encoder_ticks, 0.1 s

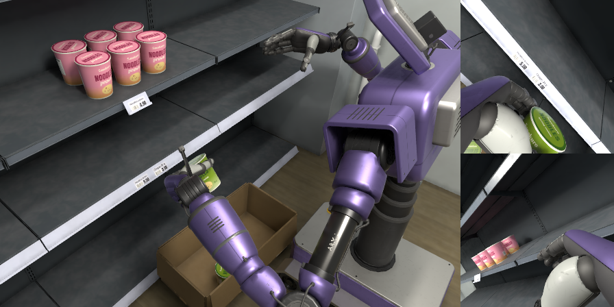R joints 42 42 -17 136 64 -47 73, 660 -101 1032, 3 96 -29, 96 5 26, 168, tips 26 -18 216, 37 182 218, 7 183 219, -22 184 213, -49 181 180. L joints -9 57 24 121 87 -57 84, 663 483 751, 25 -92 -29, -69 -38 62, 103, tips 26 -19 218, 37 -149 220, 7 -146 220, -22 -143 213, -48 -157 191. Torso joints 233. Camera -129 1288 1735, 48 -61 -63, -78 -63 3
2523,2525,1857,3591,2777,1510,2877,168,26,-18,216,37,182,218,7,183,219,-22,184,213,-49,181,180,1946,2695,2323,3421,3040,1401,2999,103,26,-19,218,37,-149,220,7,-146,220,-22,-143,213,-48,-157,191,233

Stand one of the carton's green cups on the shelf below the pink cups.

2524,2525,1857,3594,2771,1506,2882,168,26,-18,216,37,182,218,7,183,219,-22,184,213,-49,181,180,1951,2637,2389,3407,3082,1432,2879,88,26,-26,218,37,-144,220,7,-143,219,-22,-143,213,-48,-157,190,233
